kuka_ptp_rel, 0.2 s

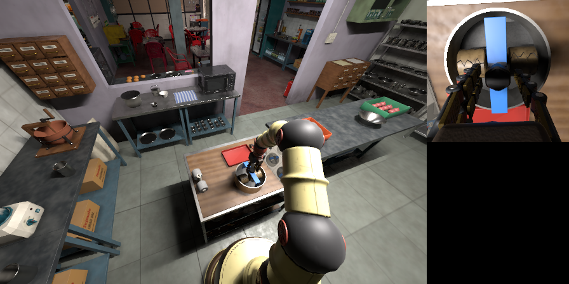R joints 10 21 38 84 0 37 152, 601 -100 168, -1 0 -100, -30 95 1, 57. Torso joints 354. Base. Camera 60 188 1026, 69 -2 -72, -3 -100 0

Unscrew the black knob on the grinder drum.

PTP_REL {A1 0.00, A2 -0.06, A3 0.02, A4 0.07, A5 -0.01, A6 0.00, A7 0.02}
GRIP(16.6)
